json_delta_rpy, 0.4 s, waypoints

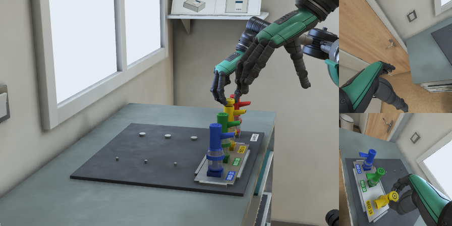R 398 -269 168, 0 1 -100, 96 30 0, 23, tips 15 28 124, 24 66 125, 6 66 125, -10 43 56, -22 42 51. L 421 265 336, -1 0 -100, -100 -3 1, 96, tips 15 12 123, 21 -106 124, 4 -106 125, -13 -107 122, -28 -104 102. Base. Camera 678 1174 553, -7 -96 -28, -100 8 -2

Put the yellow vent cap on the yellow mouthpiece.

{"right": {"position": {"x": 0.0, "y": -0.1, "z": -11.7}, "rotation": {"roll": -0.1, "pitch": 0.0, "yaw": 0.0}, "grip": 0.08, "thumb": {"thumb_x": 2.6, "thumb_y": 24.3, "thumb_z": -8.0}, "index": {"index_x": -2.0, "index_y": -11.4, "index_z": -3.5}, "middle": {"middle_x": -0.2, "middle_y": -11.4, "middle_z": -4.1}, "ring": {"ring_x": -0.1, "ring_y": 0.3, "ring_z": -0.1}, "little": {"little_x": 0.4, "little_y": 0.0, "little_z": -0.1}}, "left": {"position": {"x": 0.2, "y": 0.2, "z": -0.1}}, "base": {"forward": -0.1, "left": 0.0, "turn_left": 0.0}}
